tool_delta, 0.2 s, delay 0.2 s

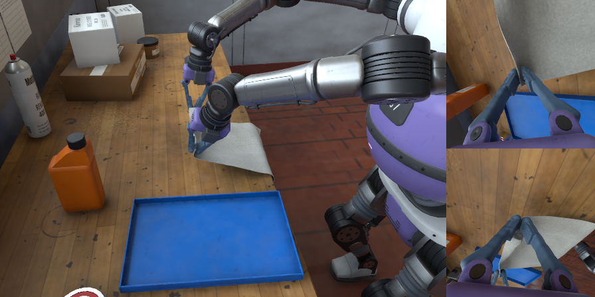R -88 550 944, -17 98 -12, 97 19 14, 2. L -69 542 728, -39 88 28, 92 37 13, 1. Camera 645, 0 60 80, 100 0 0

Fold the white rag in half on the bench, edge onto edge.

R505466568502502500501 L474479575510496502499
